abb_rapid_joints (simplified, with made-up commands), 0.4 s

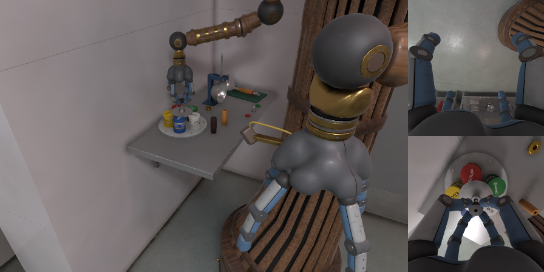R joints -38 -25 52 95 20 -79 -147, 346 -492 148, 0 -1 -100, -66 75 0, 30, tips 0 -24 178, 24 0 179, 0 25 178, -25 0 178. L joints -62 -41 71 116 39 -98 93, 397 516 361, 0 0 -100, 0 -100 0, 195, tips 0 110 179, 110 0 179, 0 -110 179, -110 0 179. Torso joints 745. Base. Camera 657 767 733, -27 -80 -53, -95 33 -1
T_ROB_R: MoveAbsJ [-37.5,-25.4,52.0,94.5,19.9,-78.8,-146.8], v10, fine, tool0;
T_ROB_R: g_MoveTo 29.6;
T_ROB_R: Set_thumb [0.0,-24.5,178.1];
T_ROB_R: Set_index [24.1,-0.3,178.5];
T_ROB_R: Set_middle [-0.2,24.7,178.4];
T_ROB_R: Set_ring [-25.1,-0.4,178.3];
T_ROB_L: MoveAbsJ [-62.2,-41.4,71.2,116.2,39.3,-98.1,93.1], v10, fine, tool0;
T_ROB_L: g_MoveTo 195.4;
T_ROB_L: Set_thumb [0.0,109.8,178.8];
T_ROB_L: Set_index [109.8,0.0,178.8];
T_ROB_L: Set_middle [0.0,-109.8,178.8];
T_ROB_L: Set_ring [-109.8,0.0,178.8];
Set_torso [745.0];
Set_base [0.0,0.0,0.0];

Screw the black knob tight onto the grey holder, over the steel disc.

T_ROB_R: MoveAbsJ [-38.5,-24.5,53.0,91.5,20.0,-77.2,-148.3], v50, fine, tool0;
T_ROB_R: g_MoveTo 14.9;
T_ROB_R: Set_thumb [0.0,-16.8,174.3];
T_ROB_R: Set_index [12.6,0.1,172.7];
T_ROB_R: Set_middle [0.0,12.8,172.5];
T_ROB_R: Set_ring [-13.0,-0.1,172.4];
T_ROB_L: MoveAbsJ [-62.3,-41.4,71.3,116.2,39.3,-98.1,93.1], v10, fine, tool0;
Set_base [-0.1,0.0,0.0];
